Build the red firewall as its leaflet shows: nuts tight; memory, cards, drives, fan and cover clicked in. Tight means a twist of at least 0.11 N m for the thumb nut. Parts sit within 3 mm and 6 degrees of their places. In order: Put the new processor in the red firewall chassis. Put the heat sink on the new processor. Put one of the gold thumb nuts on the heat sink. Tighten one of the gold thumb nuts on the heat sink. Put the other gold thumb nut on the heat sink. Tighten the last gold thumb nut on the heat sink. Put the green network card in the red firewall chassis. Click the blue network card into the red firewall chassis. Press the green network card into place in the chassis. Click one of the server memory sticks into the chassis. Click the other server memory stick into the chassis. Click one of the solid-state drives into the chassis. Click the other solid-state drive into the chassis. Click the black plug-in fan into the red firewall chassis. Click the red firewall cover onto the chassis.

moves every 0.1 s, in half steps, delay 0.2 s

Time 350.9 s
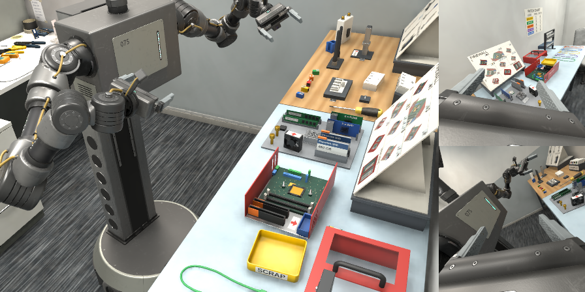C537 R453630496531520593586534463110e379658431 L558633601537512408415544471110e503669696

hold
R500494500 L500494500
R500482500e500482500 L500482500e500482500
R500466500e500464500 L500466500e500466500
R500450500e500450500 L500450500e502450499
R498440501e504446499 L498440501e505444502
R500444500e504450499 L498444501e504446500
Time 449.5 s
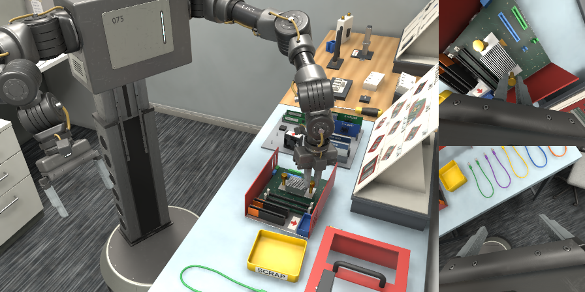C537 R422663420535588469433500426110e339597432 L562705476500600500600500506017e551610530

L497500500500636500500e496488495
L497500500500636500500e498496497
L497500500500638500500e498502501
L496500501500638500500e500500497
L496500501500636500500e500500497
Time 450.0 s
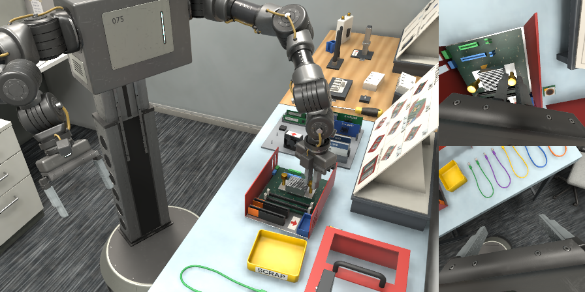C537 R422663420535588469433500426110e339597432 L563705476500600500550500413017e550606529

L496500501500638500500e500502500
L496500501500636500500e500504503
L496500501500636500500e500502500
L497500502500636500500e500498500
L497500502500638500500e500496500
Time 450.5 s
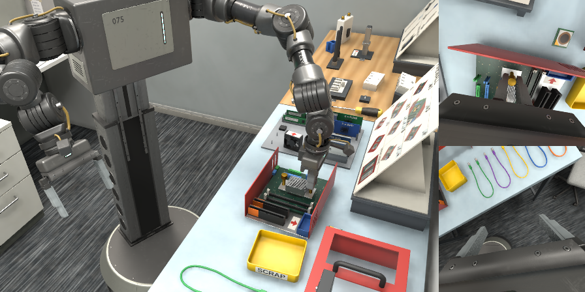C537 R422663420535588469433500426110e339597432 L563705475500600500442500418017e550606529

L497500502500636500500e500496500
L497500502500636500500e501500502
L497498502500636500500e503502500
L497498502500636500500e502504503
L498498501500636500500e500500500
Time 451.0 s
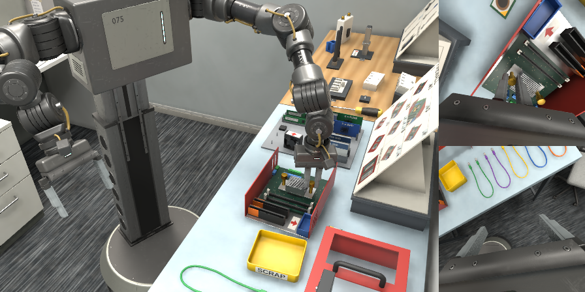C537 R422663420535588469433500426110e339597432 L562705475500600500401500516017e550605529

L498498501500634500500
L498498501500628500500
L498498501500588500500
hold
L498498501500508500500
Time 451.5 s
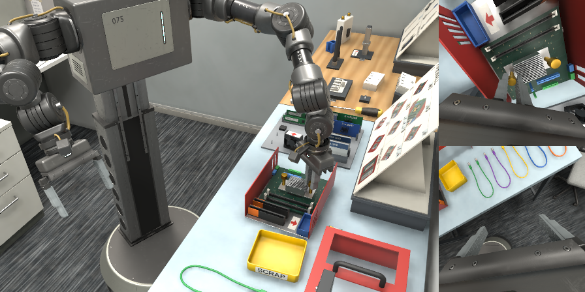C537 R422663420535588469433500426110e339597432 L562705475500600500471500596017e550604529

hold
hold
L498498501500500500510
L498498501500498500508
hold
hold
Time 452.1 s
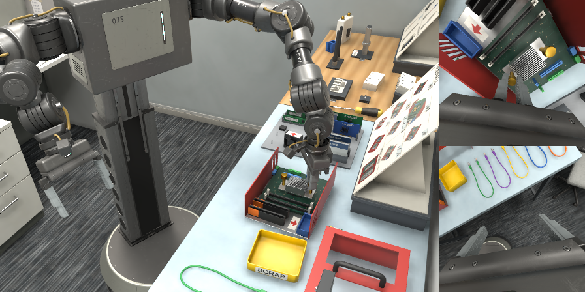C537 R422663420535588469433500426110e339597432 L562705475500600500489500599019e549602528

L502500499500474500500
L502500499500428500500
L500500500500390500500
L500500503500372500500
L501500502500370500500
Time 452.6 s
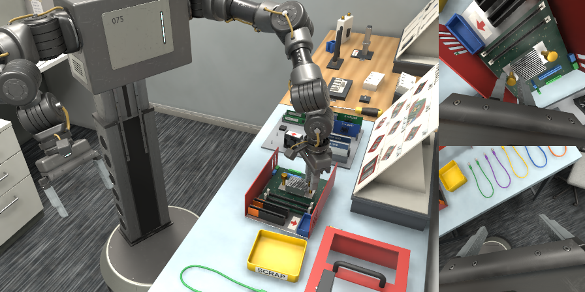C537 R422663420535588469433500426110e339597432 L562704475500600500470500595025e550604529

L501500502500370500500
L500500500500370500500
L500502500500370500500
L500500500500370500500
L500500500500370500500e500516503
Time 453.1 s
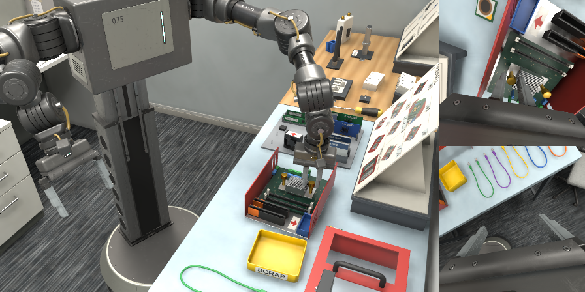C537 R422663420535588469433500426110e339597432 L562704476500600500402500519025e551610531

L500500500500370500500e499504498
L500500500500370500500e499498498
L500500500500396500494
L500500500500440500500
hold
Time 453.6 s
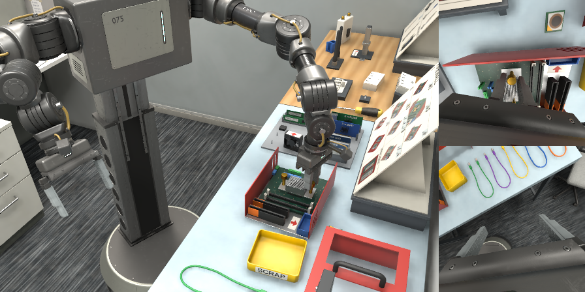C537 R422662420535588469433500426110e339596432 L562705476500600500437500423025e551613531

L500500500500498500494
hold
hold
L500500500500526500500
L500500500500572500494
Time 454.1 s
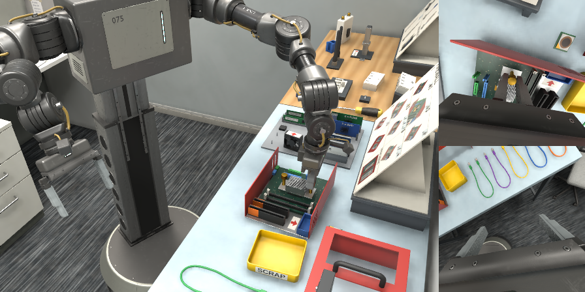C537 R422663420535588469433500426110e339597432 L562705476500600500459500409017e551614531

L500500500500610500500
L500500500500628500500
L499500498500630500500
L499498498500630500500e496466491
L497498500500632500500
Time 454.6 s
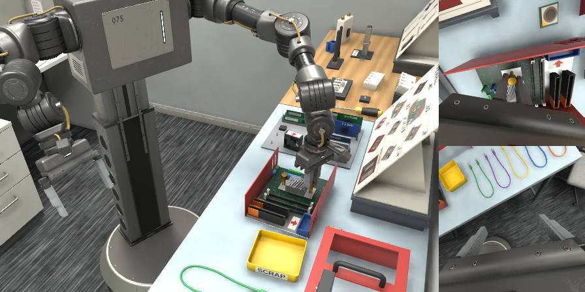C537 R422663420535588469433500426110e339597432 L562705476500600500414500449017e551611531

L497498500500630500500e496478498
L497498500500630500500e499492498
L497498500500630500500e500500497
L497498500500632500500
L497498500500632500500
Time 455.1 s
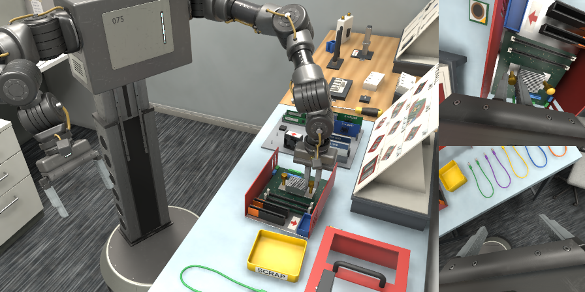C537 R422663420535588469433500426110e339597432 L563705476500600500414500551017e550605529

L496498501500606500500
L498498501500560500500
L498498501500522500500
hold
hold
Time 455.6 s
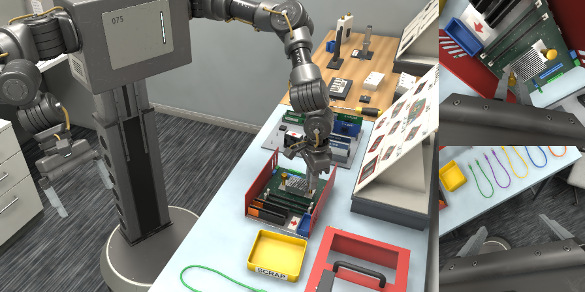C537 R422663420535588469433500426110e339597432 L562705475500600500486500599017e549602528

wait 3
L500498503
hold
hold
L500496503500500500510
L500496503500500500508
hold
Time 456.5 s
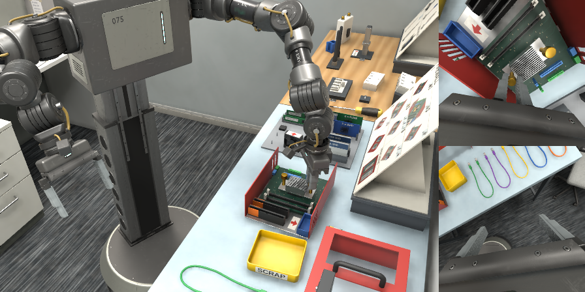C537 R422663420535588469433500426110e339597432 L562705475500600500488500599017e549602528

L500500500
L500498500
L504476505500494500500
L509450516499486498500
L525434541496468495500
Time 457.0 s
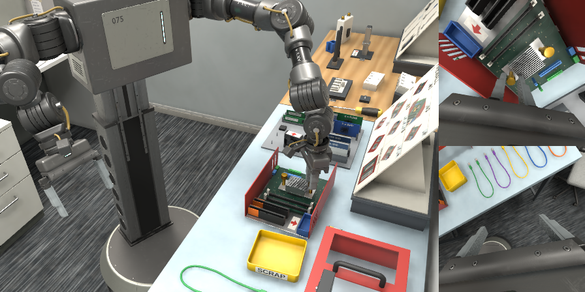C537 R422663420535588469433500426110e339597432 L562704476500600500488500599025e549601528

L540436572495450494500
L554446595491434491500
L559460603489426491494
L559474603489420491500
L558480601487416492500
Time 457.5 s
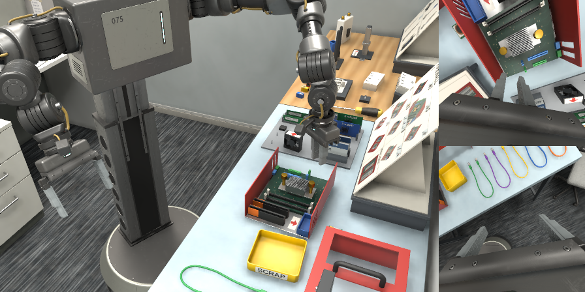C537 R422663420535588469433500426110e339597432 L570690490506600497453506588025e561591543

L555484596484414492494
L554486595483416493500
L554490595479414495500
L555494593476414495500
L554496592475416496500
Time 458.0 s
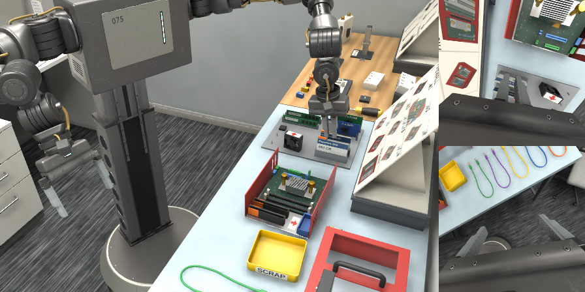C537 R422663420535588469433500426110e339597432 L584686513517598491409519537013e573589570

L552498593475418496500
L554502595472416498500
L555504596470418499500e498522613
L558510601470420499500e490522616
L559514605468422501500e483524616
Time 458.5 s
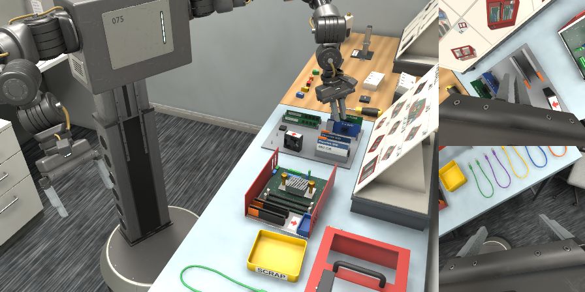C537 R422663420535588469433500426110e339597432 L597685536528595485409521465013e577593598

L559522605468428501500
L557530602471436501500
L545540579477452499500
L531544554483466500500
L516534528490482500500
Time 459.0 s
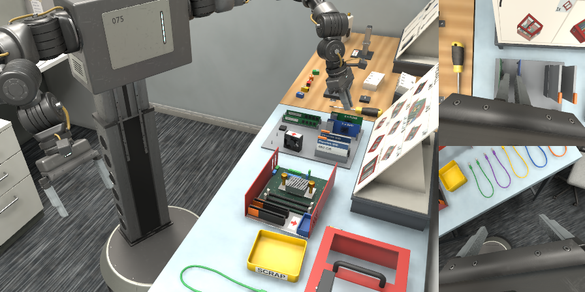C537 R422662420535588469433500426110e339597432 L611690560537591481445505416013e573600626

hold
hold
hold
hold
hold
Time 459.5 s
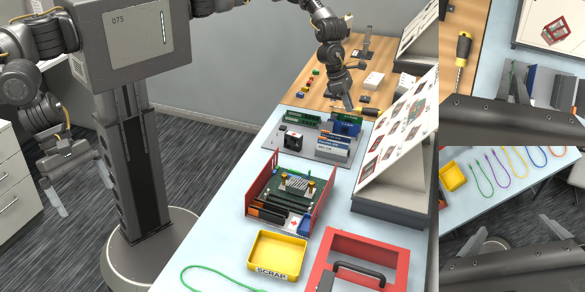C537 R422663420535588469433500426110e339597432 L614696565539590480455500410013e571603632

hold
L500502497
hold
hold
hold
L499518498
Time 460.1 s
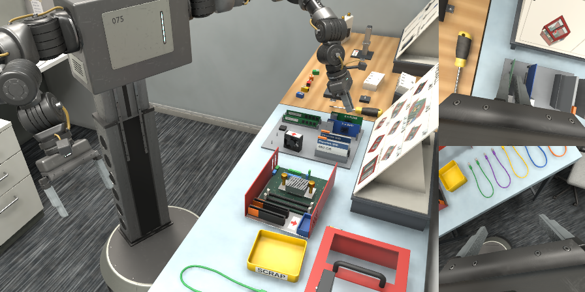C537 R422663420535588469433500426110e339597432 L614696565539590480455500411013e571603631

L499536498
L498544501
L501534502
L498520501
hold
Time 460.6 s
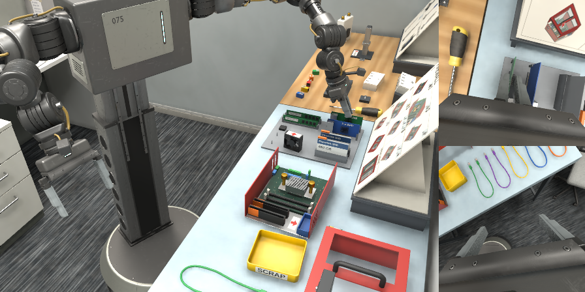C537 R422663420535588469433500426110e339597432 L614702565539590480455500411013e572605629

hold
L500500500500500500488
hold
hold
hold
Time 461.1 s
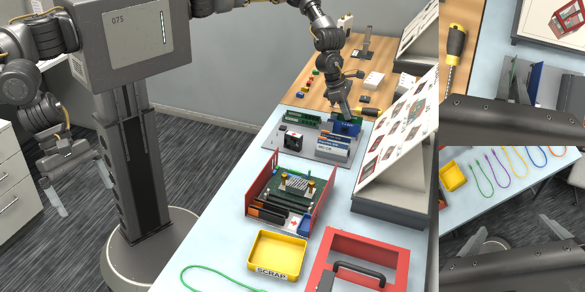C537 R422663420535588469433500426110e339597432 L613704565539590480455500411013e572605628

hold
L499500498500500500500
hold
hold
L499482498
L499462498
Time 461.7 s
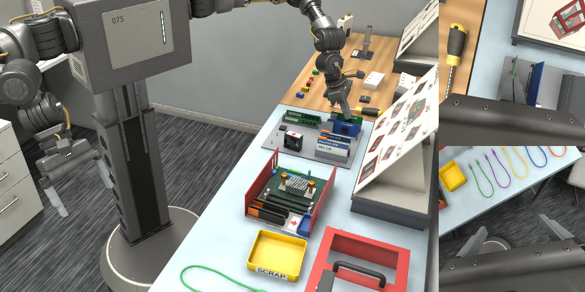C537 R422663420535588469433500426110e339597432 L614704565539590481455500410000e572606628

L494440492
L483430483
L463426460
L447430440
L432438423
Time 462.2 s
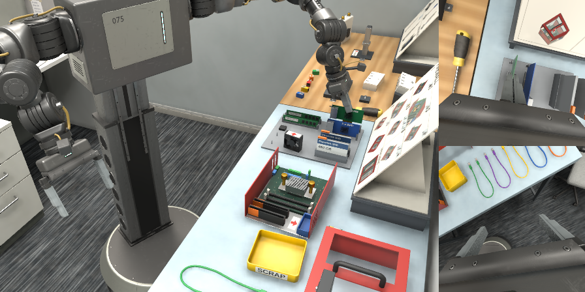C537 R422663420535588469433500426110e339597432 L612694564539590480455500411000e571603631

L426446415500502500500e522468425
L421454411e521464410
L420462410e520464394
L418470411e515466381
L420474410501502502500
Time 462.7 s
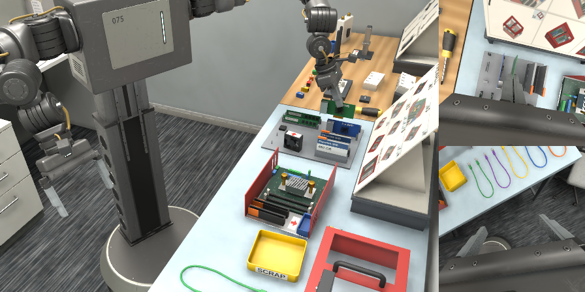C537 R422663420535588469433500426110e339597432 L597680546539590480455500411000e575597618

L419482408e498458368
L416488408500502500500e488456361
L417496409e478464358
L416504408500502500500e466472354
L418520411e457480358
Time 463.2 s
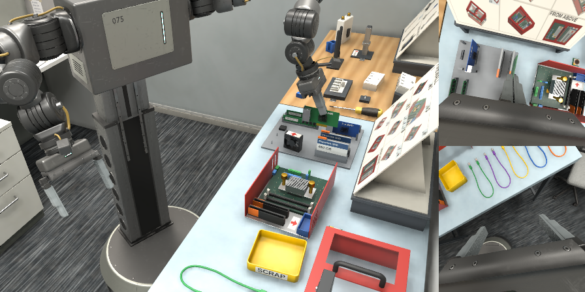C537 R422662420535588469433500426110e339597432 L577674525539590480454500411000e576587587

L425538416e455500370
L439564433e461536392
L457582454e474556427
L479586478e489570461
L494574495e501570487
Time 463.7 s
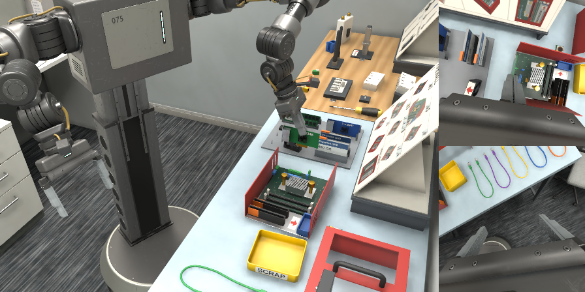C537 R422663420535588469433500426110e339596432 L559681504539590480453500412000e567586555

L501544502e503542498
L500520503500502500500e502518499
Le501502502
hold
hold
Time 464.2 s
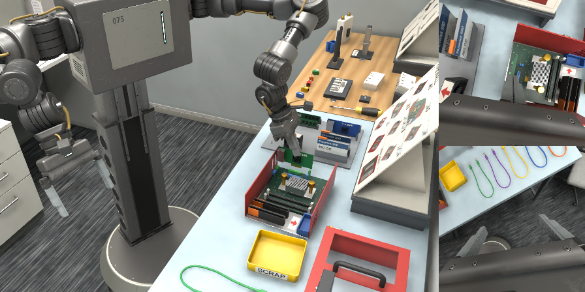C537 R422663420535588469433500426110e339597432 L556696501539590479453500412000e566598550

L498504501
L497510502
L495514504
L496514501
L497514500
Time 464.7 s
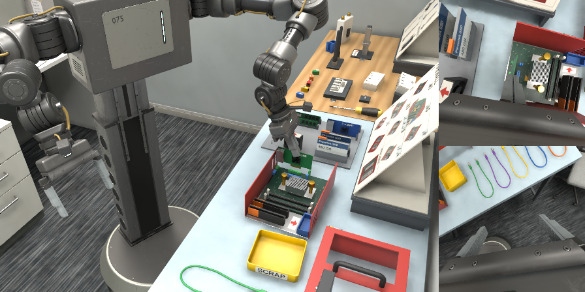C537 R422663420535588469433500426110e339597432 L556696501539590479452500412000e566599550

L499514498
L500514500
L500512500
hold
hold
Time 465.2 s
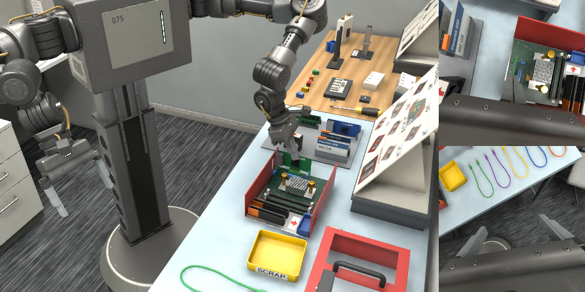C537 R422663420535588469433500426110e339597432 L556700502539590479453500412000e565602549

hold
L502506499
L502512499
L502518499
L503520498
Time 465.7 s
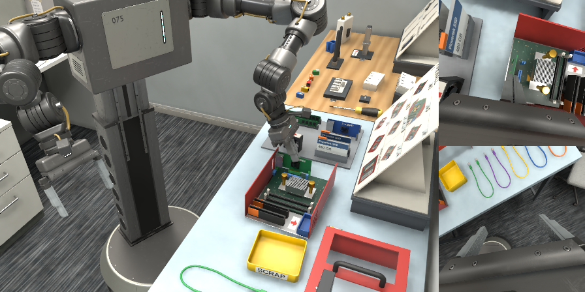C537 R422663420535588469433500426110e339597432 L556701502539590479452500412000e565603549

L503526498
L505532496
hold
L505530496
L502516499
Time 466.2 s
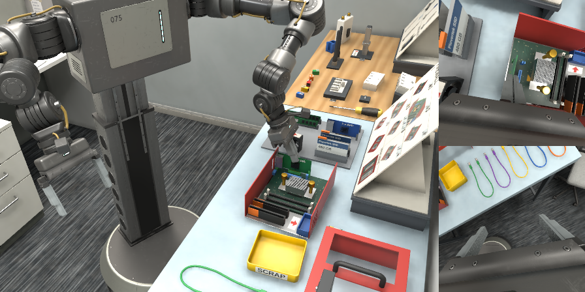C537 R421662421535588468433500426110e339596432 L556701502540589479453500412000e565604549

L500502500
L498498501
hold
hold
hold
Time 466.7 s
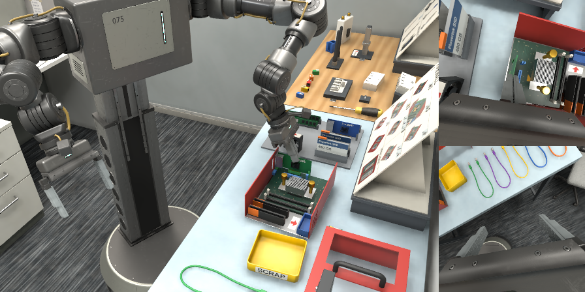C537 R422663420535588469433500426110e339597432 L556701502539590480453501412000e565603549

hold
L499498498
hold
hold
hold
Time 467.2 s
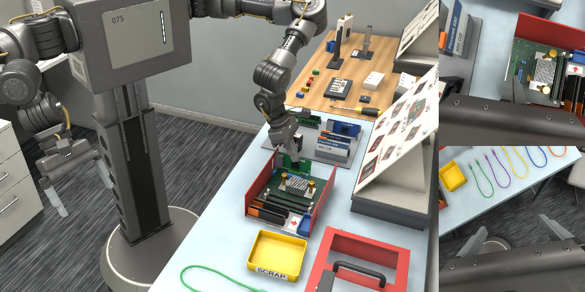C537 R422663420535588469433500426110e339597432 L556701502539590480452500412000e565603549

L500498500498500501512
hold
hold
hold
L498500501
hold
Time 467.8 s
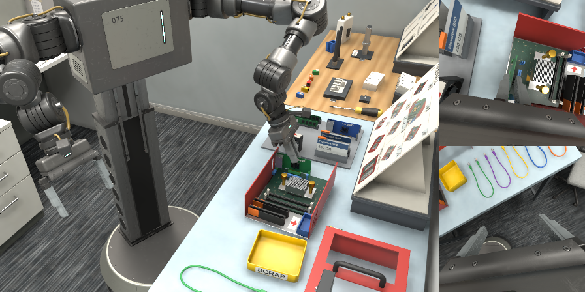C537 R422663420535588469433500426110e339597432 L555701502538590479452500412013e566603550

L500486500
L501464502
L507438507e504448509
L517422520
L538428539
L559448558
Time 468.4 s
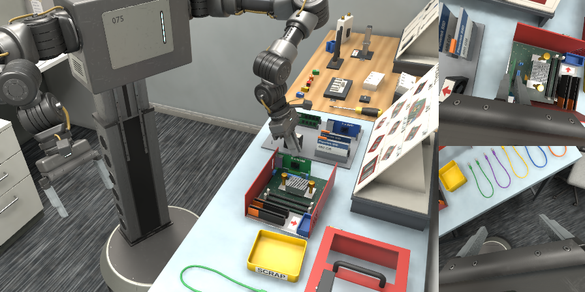C537 R422663420535588469433500426110e339597432 L556693502538590479452500412013e566598551

L577472575
L583486581500498500500
L581494582
L580498580502498499500e521504618
L580502580e514508618
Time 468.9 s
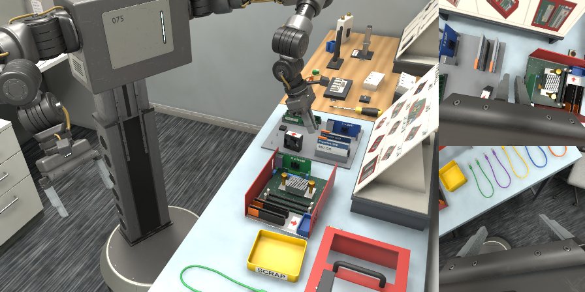C537 R422663420535588469433500426110e339597432 L571683518538590479453499412013e574591572

L582506579500498500500e507512616
L581512582
L584518582500496500500
L580526580
L577532575e487538588
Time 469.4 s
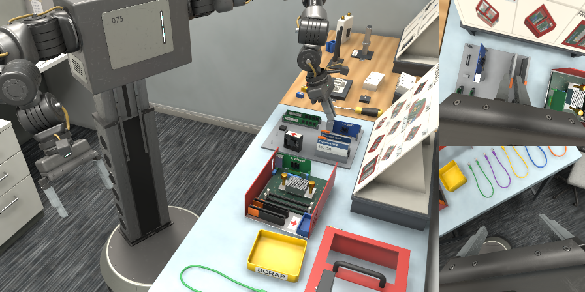C537 R422663420535588469433500426110e339597432 L591685537538590480454500411013e577593601

L564540565
L548548549
L530540528
L513524511
hold
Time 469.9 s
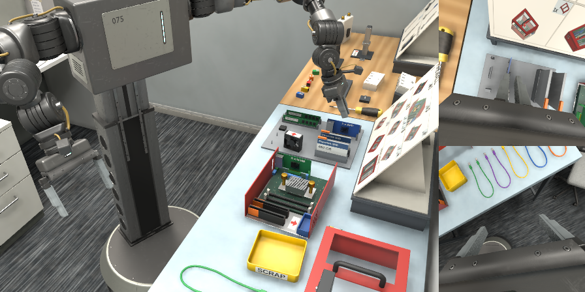C537 R422662420535588469433500426110e339597432 L606694552539590481455500411013e575601619

hold
hold
hold
hold
L501518502
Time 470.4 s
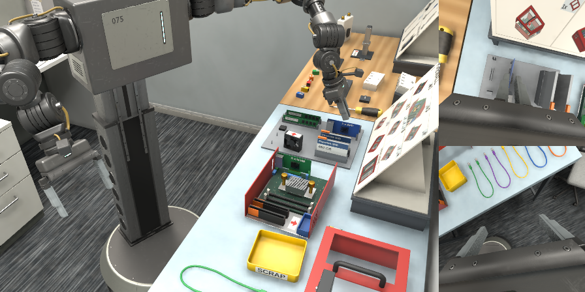C537 R422663420535588469433500426110e339597432 L607696553539590481455500411013e575602620

L498536501
L498544501
L498536501
L501520502
hold
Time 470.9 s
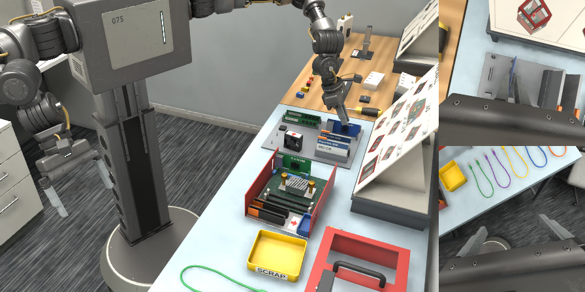C537 R422663420535588469433500426110e339597432 L607702553539590481455500411013e575604618

L500500500
L497500500499500498488
hold
L500500500
hold
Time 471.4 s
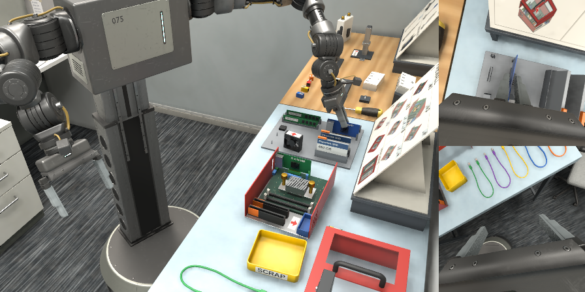C537 R422663420535588469433500426110e339597432 L607704553539590480455500411013e575605618

hold
hold
L500482500
L499462498
L495442494
L485432486
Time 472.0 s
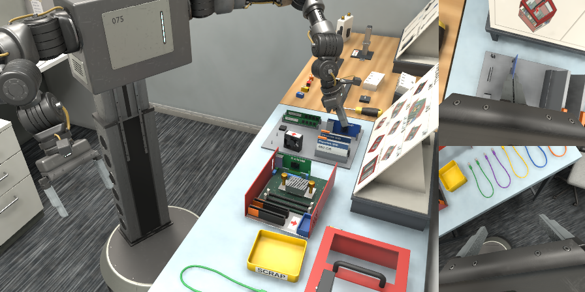C537 R422663420535588469433500426110e339597432 L607703553540590480455500411000e575605618

L465426466e504466482
L446424443e509458454
L432434426
L424446419501502502500
L421458414
